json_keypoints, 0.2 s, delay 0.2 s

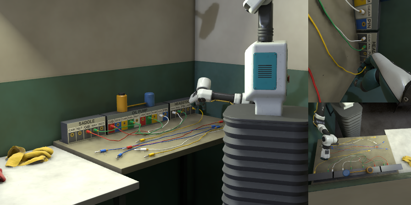R 385 -565 903, -28 -63 -72, 95 -30 -12, 12, tips 15 28 124, 15 66 126, 6 43 74, -10 40 66, -21 39 60. Base. Camera -96 1880 1442, 29 -94 -20, -95 -30 -1
{"arm": {"points": [418.7, -489.4, 989.8, 369.5, -560.6, 905.2, 399.6, -570.0, 901.5], "thumb": [15.1, 27.8, 124.1], "index": [15.3, 66.0, 125.6], "middle": [5.8, 43.0, 73.5], "ring": [-9.6, 40.2, 66.1], "little": [-21.4, 38.6, 59.6]}, "base": [0.0, 0.0, 0.000]}

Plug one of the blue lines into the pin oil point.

{"arm": {"points": [413.0, -464.3, 990.6, 350.9, -522.0, 904.2, 377.6, -539.6, 902.7], "thumb": [15.1, 27.9, 124.1], "index": [14.9, 66.2, 125.0], "middle": [5.7, 43.2, 73.8], "ring": [-9.6, 40.1, 65.4], "little": [-21.2, 38.6, 59.7]}, "base": [0.2, 0.0, 0.000]}
